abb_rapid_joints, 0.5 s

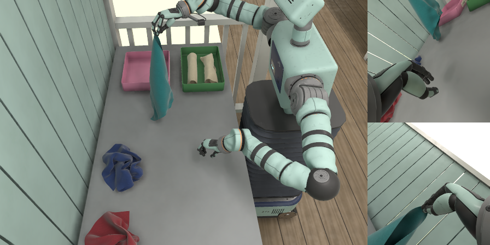R joints 90 52 -43 110 65 -78 76, 573 -38 456, 58 27 -77, 69 33 64, 0, tips 9 35 105, 16 36 103, 3 40 105. L joints 15 89 -26 138 59 -50 58, 389 272 103, 8 -4 -100, -90 42 -9, 18, tips 13 -24 104, 18 -54 105, 4 -55 105. Torso joints 238. Base. Camera 483 920 1067, 0 -65 -76, -100 2 -2
T_ROB_R: MoveAbsJ [89.8,51.8,-42.6,109.6,64.9,-78.5,76.0], vmax, fine, tool0;
T_ROB_R: g_MoveTo 0.0;
T_ROB_R: Set_thumb [8.9,35.4,104.6];
T_ROB_R: Set_index [16.2,36.1,103.2];
T_ROB_R: Set_middle [3.0,40.4,105.4];
T_ROB_L: MoveAbsJ [15.0,89.5,-26.2,138.0,59.2,-50.1,57.6], vmax, fine, tool0;
T_ROB_L: g_MoveTo 17.9;
T_ROB_L: Set_thumb [12.8,-24.2,104.4];
T_ROB_L: Set_index [18.0,-54.4,105.5];
T_ROB_L: Set_middle [3.5,-54.9,105.1];
Set_torso [238.3];
Set_base [0.0,0.0,0.0];

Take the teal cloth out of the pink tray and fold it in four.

T_ROB_R: Set_thumb [14.4,48.3,100.0];
T_ROB_R: Set_index [16.6,31.1,101.5];
T_ROB_R: Set_middle [4.0,36.2,103.6];
T_ROB_L: g_MoveTo 18.0;
T_ROB_L: Set_thumb [12.8,-24.3,104.4];
T_ROB_L: Set_index [18.0,-54.3,105.4];
T_ROB_L: Set_middle [3.5,-55.2,105.1];
Set_base [0.1,-0.1,0.0];
